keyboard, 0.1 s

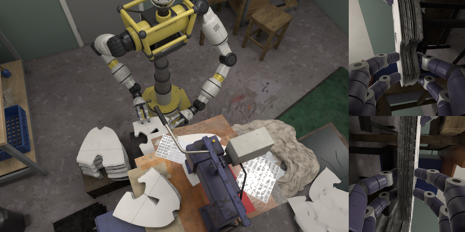R -259 2083 1090, 31 18 -93, 11 -98 -16, 31, tips 30 -26 234, 29 30 234, -29 28 233, -29 -29 233. L -32 2085 1018, -75 18 -63, 15 98 9, 31, tips 30 28 233, 29 -29 234, -29 -27 233, -29 29 234. Camera 2559, 0 88 48, 100 0 0

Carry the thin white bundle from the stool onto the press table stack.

R> x15 L> x15
